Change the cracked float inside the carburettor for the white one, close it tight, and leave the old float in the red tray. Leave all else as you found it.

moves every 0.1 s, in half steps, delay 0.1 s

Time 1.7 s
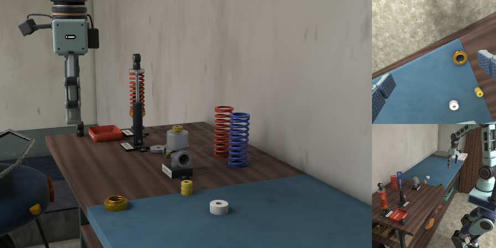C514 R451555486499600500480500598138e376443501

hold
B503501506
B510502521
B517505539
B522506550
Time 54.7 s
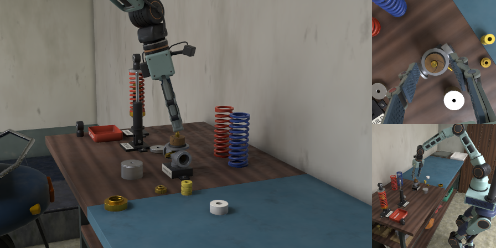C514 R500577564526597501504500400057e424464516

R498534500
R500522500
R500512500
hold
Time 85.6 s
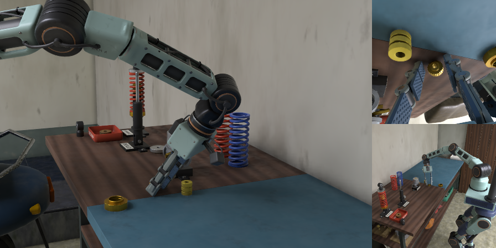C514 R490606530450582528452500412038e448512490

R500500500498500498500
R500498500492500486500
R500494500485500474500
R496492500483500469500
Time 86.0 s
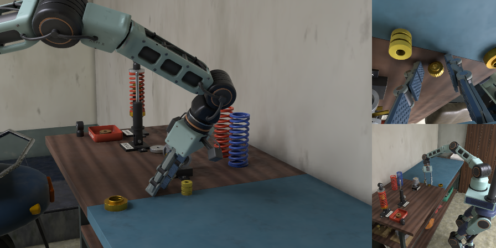C514 R490606530456587524452500412041e447508489

R494494504483500469500
R494496504483500469500
R494498504483500467500
R492498504483500469500
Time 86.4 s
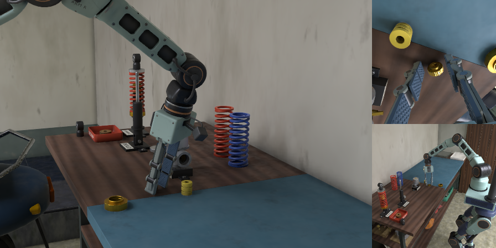C514 R489605530478597512452500412041e440489490

R492498506483500469500
R492500504483500469500
R492500504483500469500
R492500504481500467500
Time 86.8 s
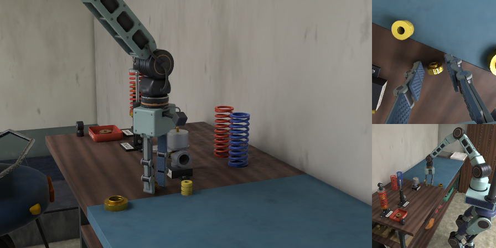C514 R488605531499600500452500412041e433475498

R492502506481500467500
R492502506483500469500
R492502504483500469500
R492500504483500470500e460490621
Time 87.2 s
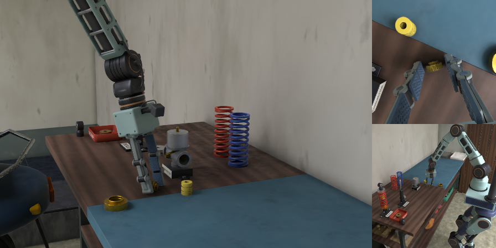C514 R486605532527595486452500412041e425465517

R492500504483502472500e463502609
R492500502483502470500e469512595
R492502504481502469500e480520575
R494502506481502467500e494528560
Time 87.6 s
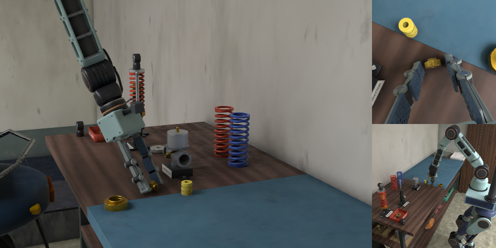C514 R484605532546585474452500412041e417465541

R496502506483500467500
R496500504489500476500
R498500502496500490500
hold
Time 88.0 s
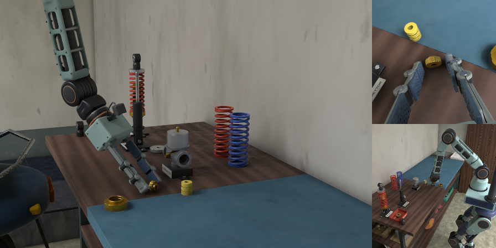C514 R483605534562571466452500412041e417471552

hold
R502506500
R502510500
hold
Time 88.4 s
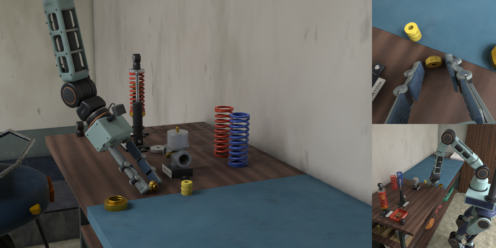C514 R483606534562571466452500412041e417471552

hold
R500502500
R500498500
R500498498502500500460
hold
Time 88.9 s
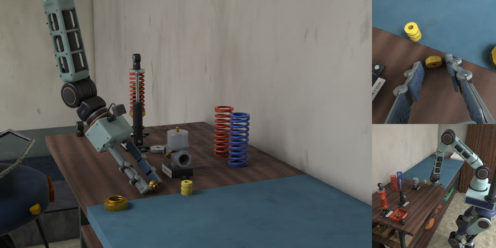C514 R483606534562571466452500412041e417471553

hold
hold
hold
hold
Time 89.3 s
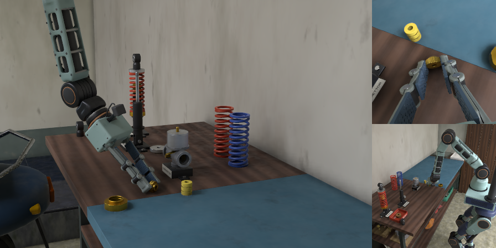C514 R483606533562571466452500412025e417471552

hold
hold
R500486502502500506500
R500476502506498512500
